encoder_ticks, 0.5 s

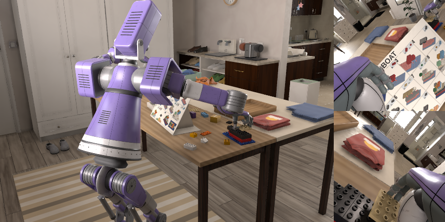R joints 74 67 -72 102 19 -71 89, 535 -418 880, 13 -19 -97, 77 -60 22, 58, tips 16 15 107, 21 89 127, 3 89 125, -10 40 66. L joints 115 45 -73 66 106 -77 -38, 610 223 1113, 0 0 -100, -51 86 0, 46, tips 15 -17 124, 23 -78 125, 6 -78 125, -10 -41 66. Torso joints 451. Base. Camera -1073 -834 1498, 83 47 -30, 48 -88 -3
2894,2811,1228,3214,2267,1243,3057,58,16,15,107,21,89,127,3,89,125,-10,40,66,3353,2554,1219,2800,3254,1172,1615,46,15,-17,124,23,-78,125,6,-78,125,-10,-41,66,451,0,0,2048

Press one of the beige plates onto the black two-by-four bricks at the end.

2880,2805,1211,3200,2246,1259,3081,55,16,16,107,21,87,127,3,86,125,-10,40,67,3352,2554,1218,2799,3254,1172,1615,46,15,-16,124,23,-78,125,6,-78,125,-10,-41,66,451,0,0,2048
